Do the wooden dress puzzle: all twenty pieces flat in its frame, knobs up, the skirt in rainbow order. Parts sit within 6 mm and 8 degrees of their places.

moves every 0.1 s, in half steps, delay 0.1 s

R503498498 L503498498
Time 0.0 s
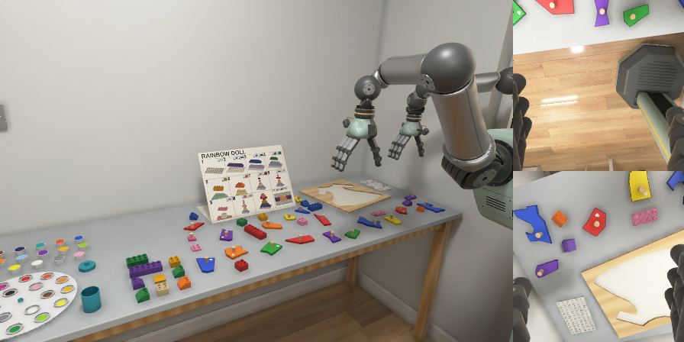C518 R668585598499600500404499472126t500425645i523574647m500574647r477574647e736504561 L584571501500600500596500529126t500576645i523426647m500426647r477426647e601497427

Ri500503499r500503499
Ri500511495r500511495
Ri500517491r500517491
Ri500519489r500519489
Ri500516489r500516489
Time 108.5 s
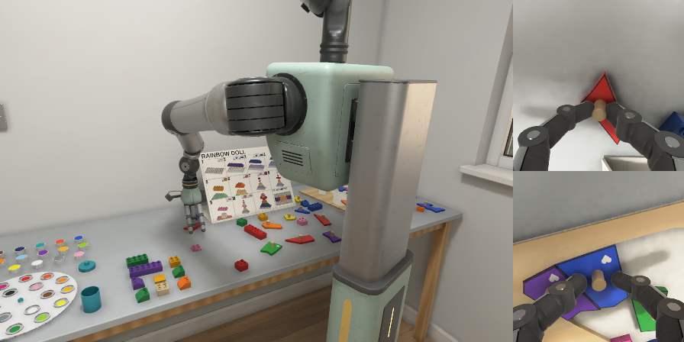C518 R648643629491600499412492453023t500479645i523595635m500520647r477594636e634528566 L442646539502600494463506593008t500514644i523402633m500489646r477402633e447535479

R501494497i500505496 L501496497i500506505r500506505
R501478497i500503497 L501480497t500494498i500507505r500507505
R498458497r500501499 L502458496i500503502r500503502
R495442492t500501500r500501499 L503436493
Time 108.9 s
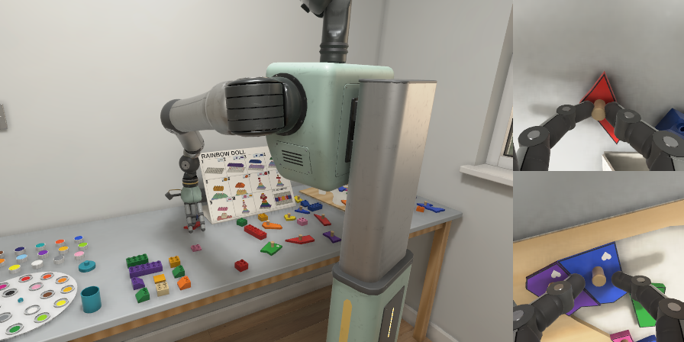C518 R648640629491600499412492453025t500478645i523601630m500520647r477602630e634527566 L442643539502600494463506593008t500514645i523409639m500489647r477409639e447534479

R486438485 L513430487i500502501r500502501
R463456464 L542448469
R434478442 L574472448i500504502r500504502
R416488428 L592486436i500504502r500504502
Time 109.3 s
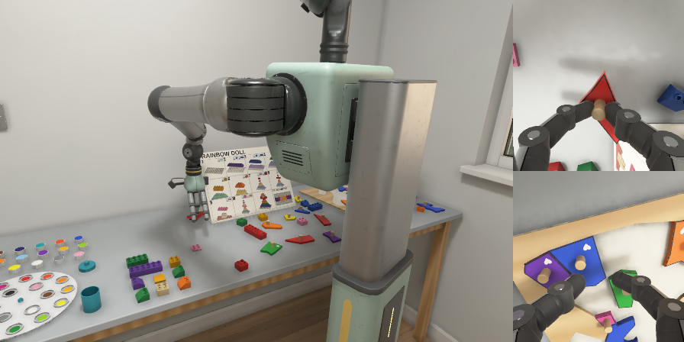C518 R642631624491600499412492453024t500479645i523602629m500520647r477602629e642523559 L448631535502600494463506593008t500514645i523411640m500489647r477411640e440525474

R409492421499500498500 L599492429i500504502r500504502e480494480
R405496418 L603496427499500498500i500504502r500504502
R405498418 L602498430
R407498417497498499500 L601498431
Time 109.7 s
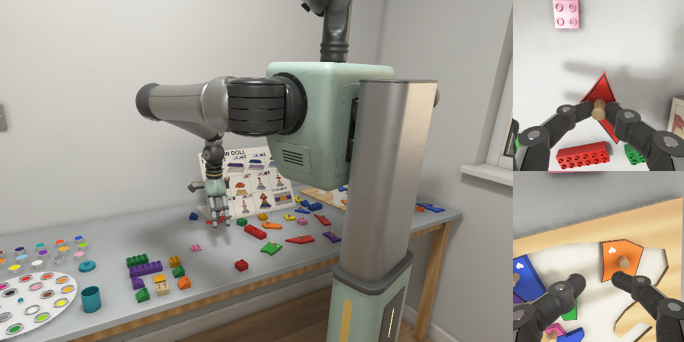C518 R623630608493600499412493453024t500479645i523602629m500520647r477603629e652521549 L470630520502600495463506593008t500514645i523416642m500489647r477416642e434523468

R405496418 L595498434
R405496418497500499500 L574498448
R407496417 L550498463
R410496420 L529498479
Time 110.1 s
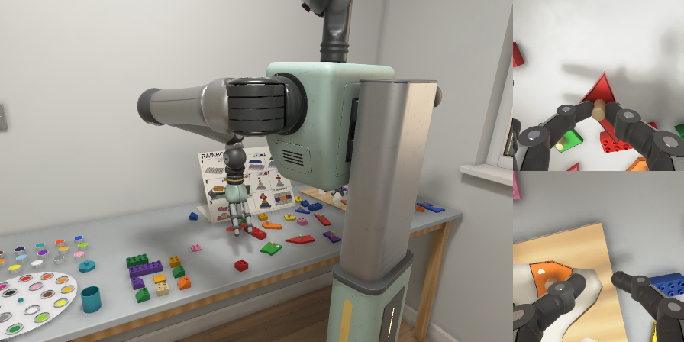C518 R602629591494600498412494453024t500479645i523602629m500520647r477603629e653520547 L487629508502600495463506593008t500514645i523417643m500489647r477417643e435526469

R415496426497500499500 L514498489
R434496442
R455498460
R476498477
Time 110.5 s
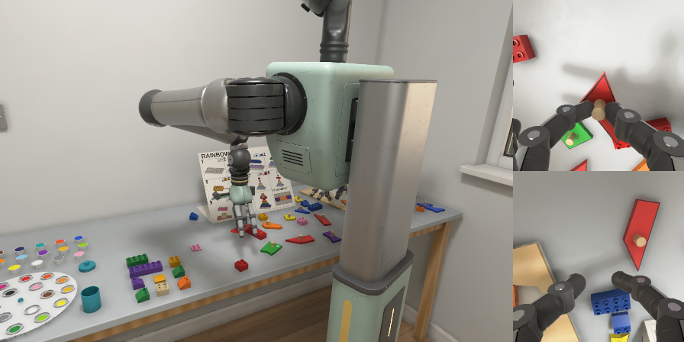C518 R586629577495600497412494453024t500479645i523602629m500520647r477603629e649520553 L490629506502600494463506593008t500514645i523417643m500489647r477417643e436527469

R490498488
hold
R500498496
hold
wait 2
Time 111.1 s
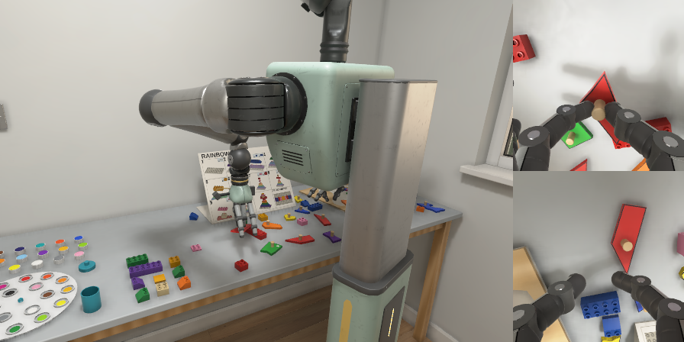C518 R584629575494600497412493453024t500479645i523602629m500520647r477603629e648520554 L490629506502600494463506593008t500514645i523417643m500489647r477417643e436527469

hold
R500498500
hold
hold
R501498497
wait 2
B501499498
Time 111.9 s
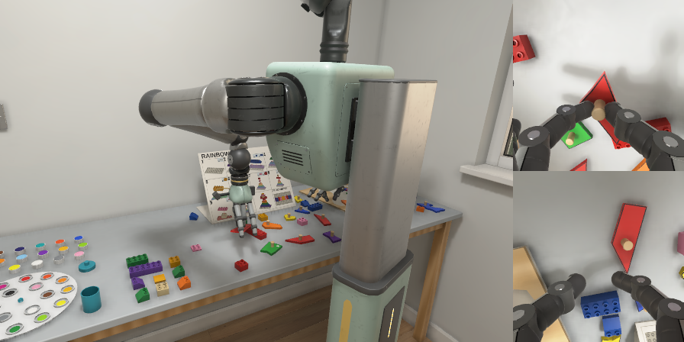C518 R584629575494600497412493453024t500479645i523602629m500520647r477603629e648520554 L490629506502600494463506593008t500514645i523417643m500489647r477417643e436527469

B503495490
B507489478
B510483467
B513478457
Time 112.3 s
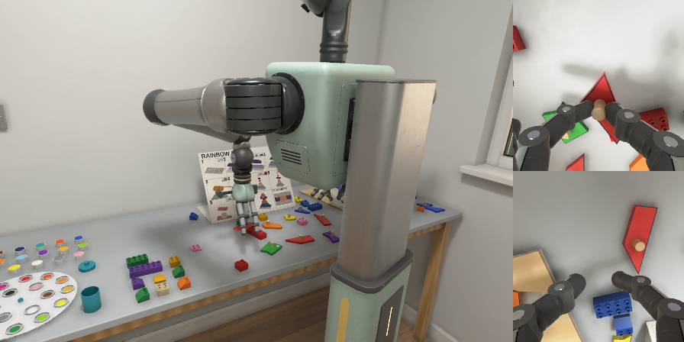C518 R590629577494600497410494457024t500479645i523602629m500520647r477603629e652520554 L494629512502600494468506594008t500514645i523417643m500489647r477417643e437527476

B516473448
B519469440
B520465432
B521463427
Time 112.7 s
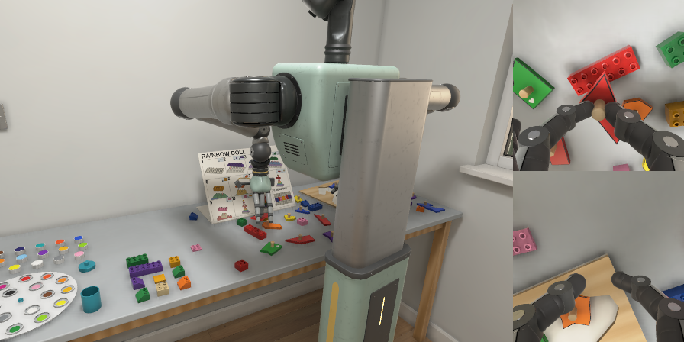C518 R616629583494600498404493472024t500479645i523602629m500520647r477603629e671520550 L510629535501600494484506598008t500514645i523417643m500489647r477417643e447527506

B522461423
B523460423
B523459421
B522460422
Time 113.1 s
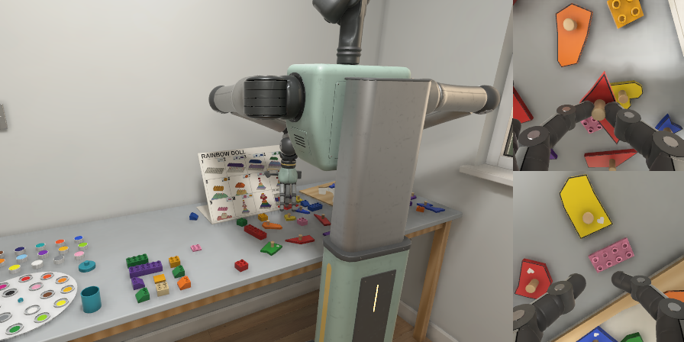C518 R653629584493600499400493495024t500479645i523602629m500520647r477603629e699520539 L539629561500600494507506600008t500514645i523417643m500489647r477417643e470527547

B521462426
B520465431
B518468437
B516472445
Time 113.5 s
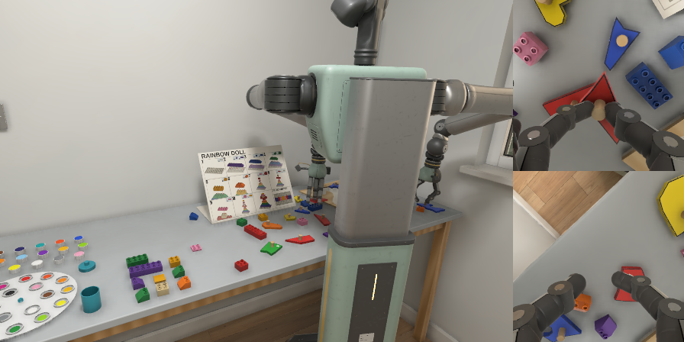C518 R688630577493600501402493517024t500479645i523602629m500520647r477603629e723520522 L572629580498600494528506596008t500514645i523417643m500489647r477417643e502527581

B514477454
B511482464
B508488475
R496496498 B505493486
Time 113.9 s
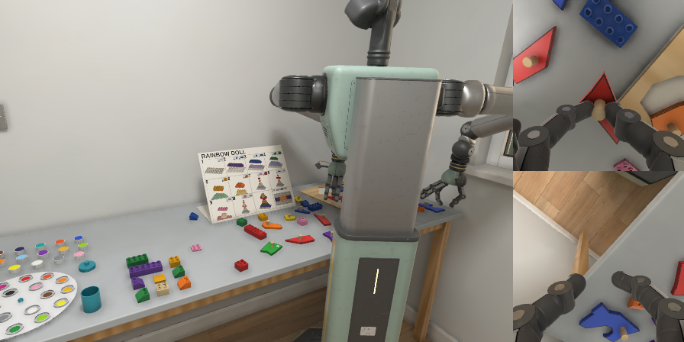C518 R707629569493600502405493530024t500479645i523602629m500520647r477603629e736520509 L592629587497600494540506591008t500514645i523417643m500489647r477417643e526527599

hold
hold
hold
hold
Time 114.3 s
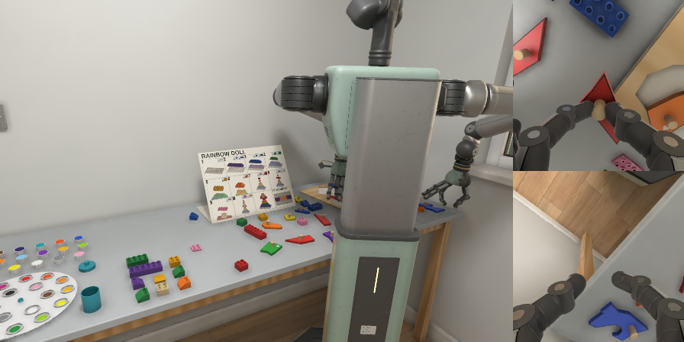C518 R709629568494600502405493531024t500479645i523602629m500520647r477603629e738520507 L594629587497600494542506591008t500514645i523417643m500489647r477417643e530527601

hold
R485500510500504500500 L505500518500486500500
R463502524500510500500 L509500540500468500500
R435504544500520500500 L511500555500448500500
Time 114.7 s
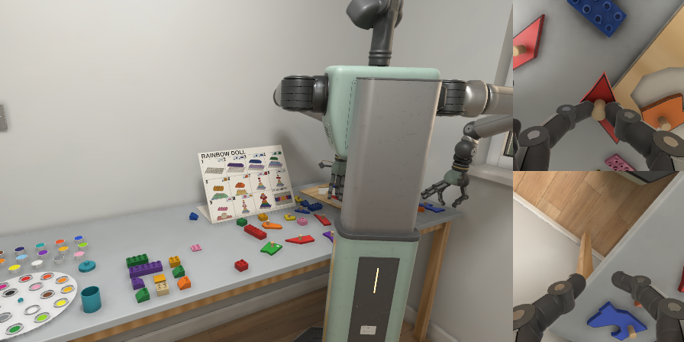C518 R707629569493600502406493533024t500479645i523602629m500520647r477603629e738521508 L595629590498600494535506594008t500514645i523417643m500489647r477417643e530527601

R415506557500530500500 L512502559499434498500
R406506565499538498500 L513502558501428497500
R401508568499544498500 L512502556502426499500
R405512566500542500500 L513502553502428499500
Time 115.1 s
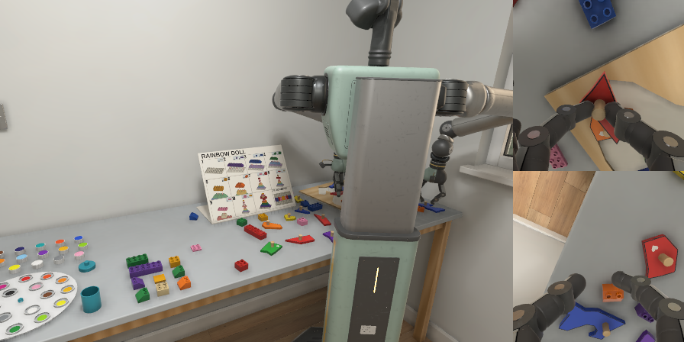C518 R689631582495600503416494554024t500479645i523602629m500520647r477603629e737524528 L599630603502600494487507599008t500514645i523417643m500489647r477417643e529530601

R409518561502538499500e457520615 L513506553500428500500
R432522546502528499500e458516591 L513512558500430500500
R455522529500516500500 L513522558502436499500
R479518511500508500500 L509534537502460499500
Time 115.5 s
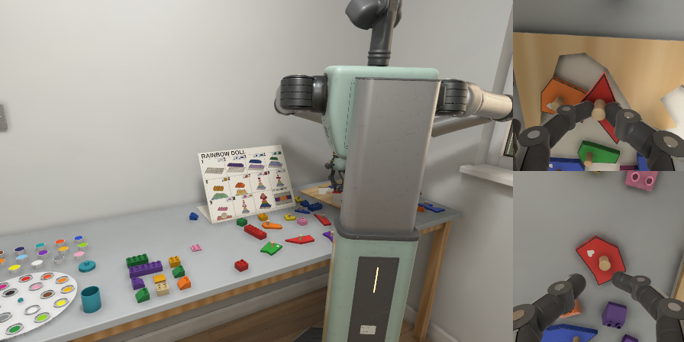C518 R672636595496600504432494573024t500479645i523602629m500520647r477603629e728528552 L602633616505600495438507578008t500514645i523417643m500489647r477417643e532534600

R494510502 L502542511503484501500
R499502498 L499532498
L498516497
L499504498
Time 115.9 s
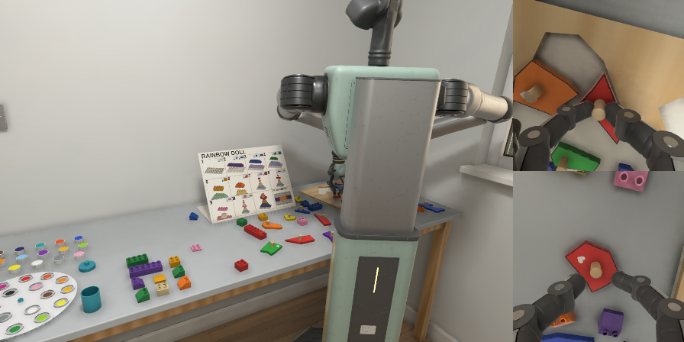C518 R671638596496600504434494575024t500479645i523602629m500520647r477603629e726530555 L603640619505600496428506570008t500514645i523417643m500489647r477417643e535540599

L499500498
hold
hold
R502504499 L498500497499502498500
R503510501 L500502496
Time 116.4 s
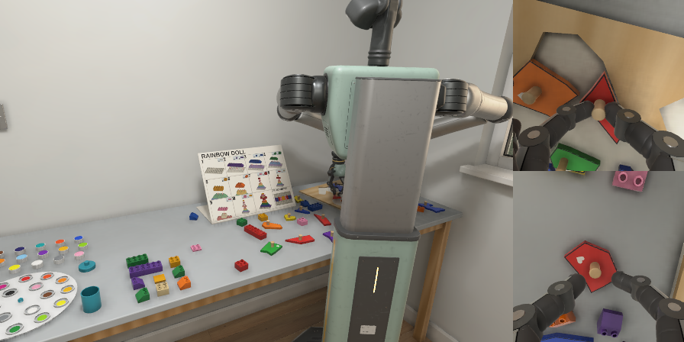C518 R670638596496600504433494574024t500479645i523602629m500520647r477603629e726530555 L603641619505600497429506570008t500514645i523417643m500489647r477417643e535540599

R503514501 L498506497
R503518501 L498508497
R502520499 L498508497
R499518498501500502500 L499506498
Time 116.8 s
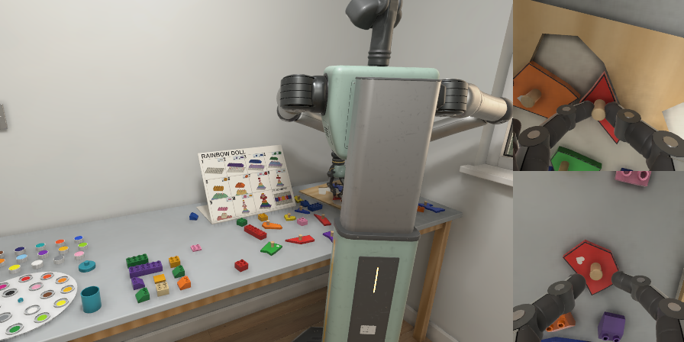C518 R671641596496600504433494574024t500479645i523602629m500520647r477603629e726531556 L603642619506600496429507570008t500514645i523417643m500489647r477417643e535541599

R499514498 L496504498
R498512497 L495504496
L493502497
L494502499
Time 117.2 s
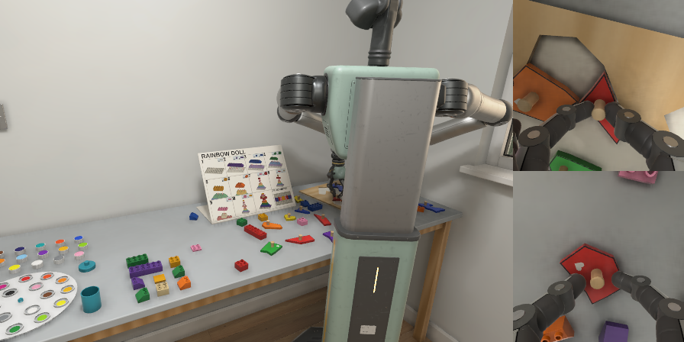C518 R671645596495600505434493574024t500479645i523602629m500520647r477603629e726533556 L603643619506600496429507570008t500514645i523417643m500489647r477417643e535542599

hold
hold
Rt500501500m500497499 Lt500495498m500507498
Rt500504500m500494499 Lt500498499m500502499
Lt500501500m500499500
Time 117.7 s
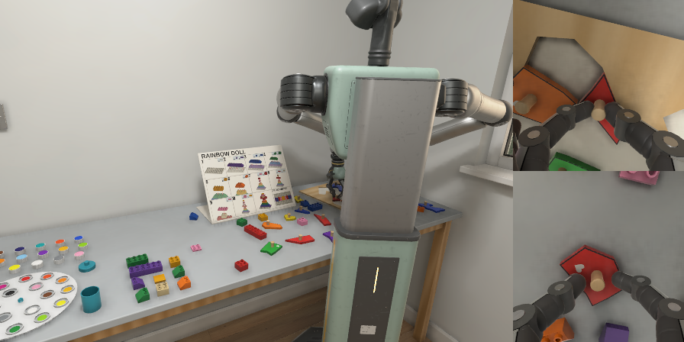C518 R671645596495600505433493574023t500479645i523602629m500520647r477603629e726533556 L603644619506600496429507570008t500514645i523417643m500489647r477417643e535542599

Rt500504500m500495500
Rt500504500m500496500 Lt500501500
R499498498t500504500m500496500 Lt500501500m500499500
Rt500504500m500496500 Lt500504500m500497500
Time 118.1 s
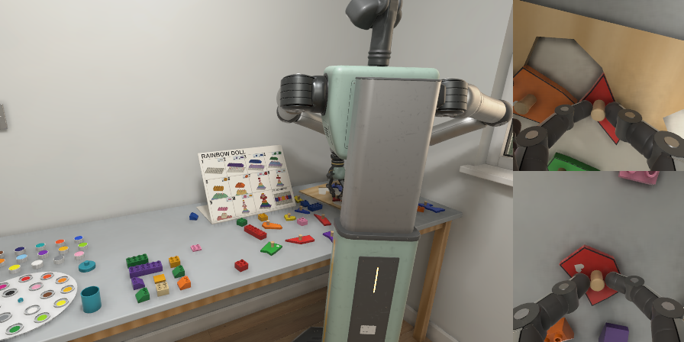C518 R671645596495600505434493574013t500483645i523602629m500514646r477603629e726533556 L603644619506600496429507570010t500515645i523417643m500487647r477417643e535542599

Rt500499500m500499500 Lt500508500i500494496m500492499r500494496
Rt500503499i500498502m500495498r500498502 Lt500510500i500488492m500493499r500488493
Rt500504498i500495504m500492496r500494505 Lt500509500i500487492m500496500r500487492
Rt500505498i500494505m500493497 Li500490493r500489492
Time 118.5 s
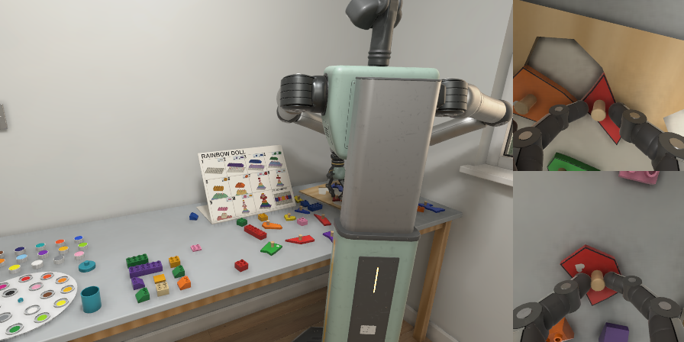C518 R672645596495600505434493574010t500484645i523602629m500512647r477602629e726533556 L603644619506600496429507570022t500520645i523412639m500481646r477412639e535542599

Rt500505498i500494505r500494505 Lt500499500i500492494r500492493
R499496498i500494505r500494505 L498494497t500497500i500494495r500494495
R499480498i500493505m500493498r500493505 L498480497i500495496
R497460499i500493504r500494504 L499462498t500498500
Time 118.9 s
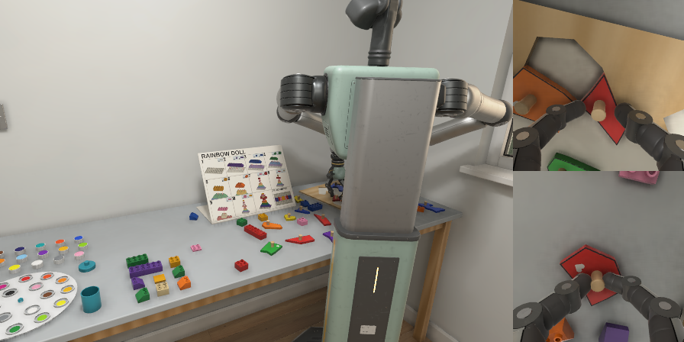C518 R672645596495600505434493574008t500485644i523595635m500511646r477595635e726533556 L603644618506600496429507570026t500524645i523400631m500480647r477400631e535542599

R493442500i500493504 L498442497e491464508
R484434498499498498500i500493504r500496503 L492432491
R453446504499492498500r500496503 L472448471e464460507
R418470510500484500500i500495503r500497502 L450474444e444468502
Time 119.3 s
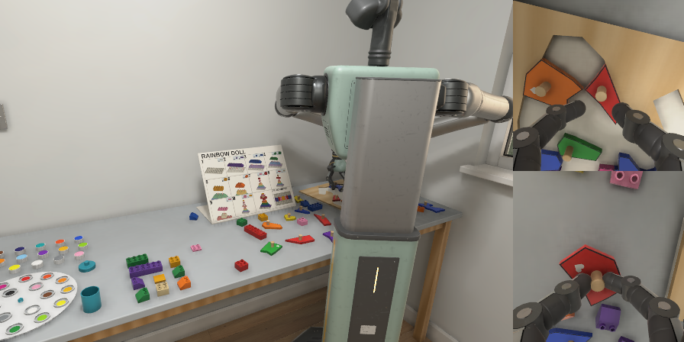C518 R670634596495600505433493574008t500485644i523587640m500511646r477589639e727529554 L602633618506600496429507570025t500522645i523398629m500480647r477398629e532535600

R395488515500478500500r500501499e440504584 L431486426e426482495
R385494517500472500500e425508594 L422488415e418494486
R381498515500468500500r500501499e415510590 L419490411498502501500e420498483
R383498513500468500500r500498501 L422490412e430486483
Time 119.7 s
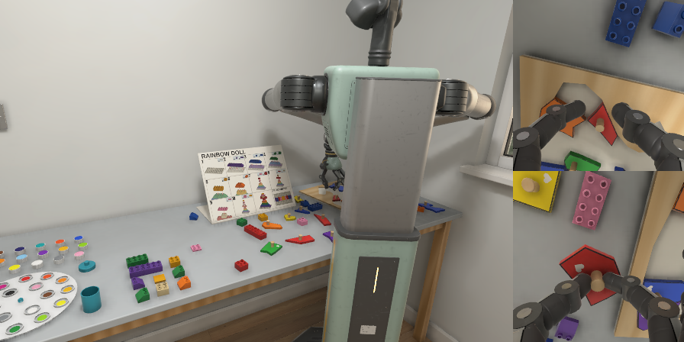C518 R650631600495600504422493562008t500485644i523582643m500511646r477588640e715529571 L589628604506600497429507570025t500522645i523398629m500480647r477398629e516531599

R383498513500466500500 L423490409e432472482
R384498515500466500500r500497502 L422492412498500501500e431480478
R384502515500470500500 L424492415e432494472
R385506514501474502500 L430492421
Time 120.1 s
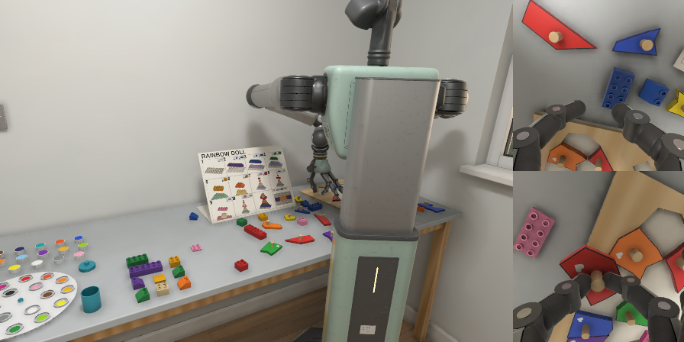C518 R624630603494600502409494541008t500485644i523582643m500511646r477586641e694531587 L572627585505600496430506571025t500522645i523398629m500480647r477398629e500527595

R400516514501478502500 L447492439
R425526510500484500500 L467496459
R460534504 L483498478
R490538499 L492498488
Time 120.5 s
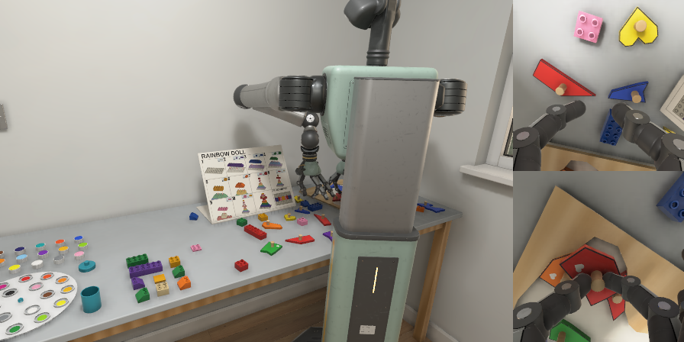C518 R602634606494600501403494526008t500485644i523582643m500511646r477585642e674535595 L559625572505600496430507571025t500522645i523398629m500480647r477398630e489527589

R503528498
R503514498
hold
hold
